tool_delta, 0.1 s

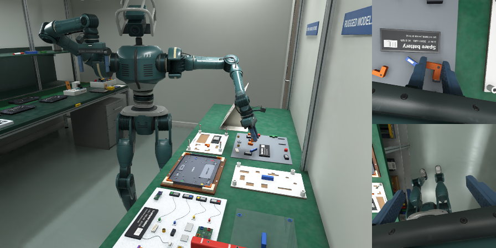R -425 151 1235, 0 100 0, -100 0 3, 110. L 374 515 1295, 37 91 -17, -44 1 -90, 27. Base. Camera 616, 0 32 95, 100 0 0

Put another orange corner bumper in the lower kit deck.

R500500500 L452516468502500495473 B500500500
